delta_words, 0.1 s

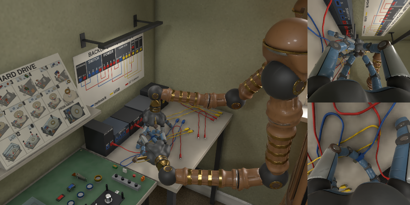R -2 1011 1391, -3 100 -4, -74 0 68, 9, tips 0 -15 162, 129 0 170, -1 14 161, -147 0 156. L -22 876 1211, -28 0 96, -68 -71 -20, 43, tips 0 32 179, 31 0 179, 0 -31 178, -31 0 179. Base. Camera 1011, 0 49 87, 100 0 0

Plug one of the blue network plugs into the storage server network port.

R up 7 near 1 tipnear 1 tipleft 1 close 9t500508495i491500505m501488492r507500506 L right 0 open 1t500500500i500500500m500500500r500500500 B500500500
